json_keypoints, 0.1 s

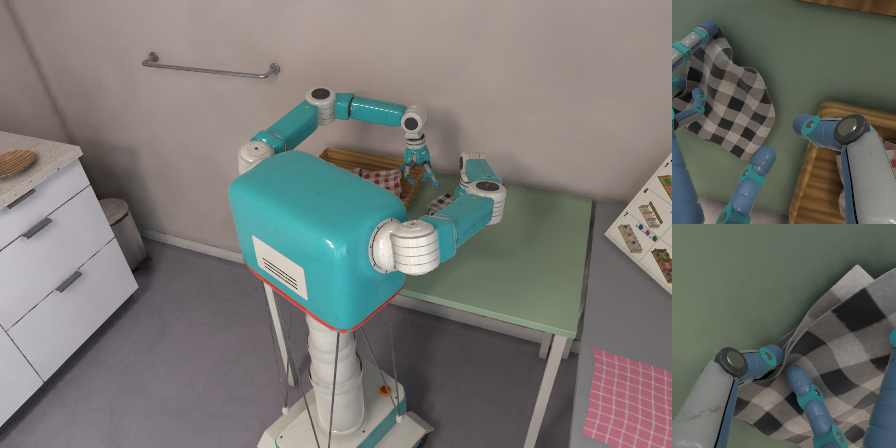R 577 -72 15, 1 7 -100, 7 100 7, 9, tips 0 -10 124, 97 0 108, 0 12 123, -97 0 108. L 498 58 145, -1 -11 -99, -97 24 -2, 22, tips 0 18 123, 96 0 108, 0 -18 124, -92 0 112. Base. Camera -613 -785 1095, 51 59 -62, 70 -71 -9
{"right": {"points": [576.0, -80.2, 134.6, 575.8, -86.6, 13.9, 577.8, -58.0, 15.8], "thumb": [0.0, -10.2, 123.8], "index": [96.8, 0.0, 108.0], "middle": [0.0, 11.9, 123.2], "ring": [-96.6, 0.0, 108.2]}, "left": {"points": [499.0, 71.5, 264.5, 477.4, 63.5, 144.8, 518.6, 53.2, 145.6], "thumb": [0.0, 18.1, 123.2], "index": [96.2, 0.0, 108.3], "middle": [0.0, -17.8, 123.5], "ring": [-92.2, 0.0, 112.1]}, "base": [0.0, 0.0, 0.000]}

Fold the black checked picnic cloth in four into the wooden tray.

{"right": {"points": [576.1, -80.9, 131.1, 575.7, -84.6, 10.7, 577.3, -62.6, 12.0], "thumb": [0.0, -4.2, 122.8], "index": [97.0, 0.0, 107.8], "middle": [0.0, 11.9, 122.2], "ring": [-95.8, 0.0, 108.0]}, "left": {"points": [499.7, 71.3, 264.2, 478.1, 63.3, 144.6, 519.1, 53.0, 145.3], "thumb": [0.0, 18.7, 123.3], "index": [96.2, 0.0, 108.2], "middle": [0.0, -18.2, 123.7], "ring": [-96.1, 0.0, 108.1]}, "base": [-0.1, 0.0, 0.001]}
